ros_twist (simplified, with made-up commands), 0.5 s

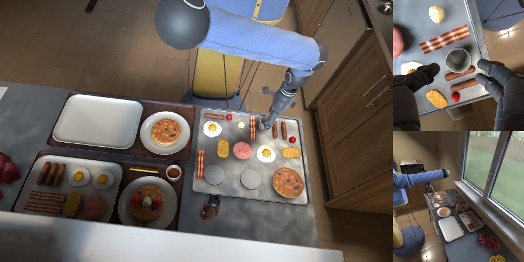R 533 147 82, -1 0 -100, -86 50 1, 70, tips 0 -47 176, 15 45 178, -15 45 178. Base. Camera 1116 -228 938, -51 6 -86, -1 100 7

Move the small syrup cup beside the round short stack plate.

twist: {linear: {x: -0.008, y: -0.011, z: -0.061}, angular: {x: 0.00, y: 0.00, z: 0.00}}
gripper: {position: 0.056}
thumb: {thumb_x: 0.000, thumb_y: 0.014, thumb_z: 0.000}
index: {index_x: 0.000, index_y: -0.016, index_z: 0.000}
middle: {middle_x: 0.000, middle_y: -0.017, middle_z: 0.000}
cmd_vel: {linear: {x: 0.000, y: 0.000}, angular: {z: 0.000}}
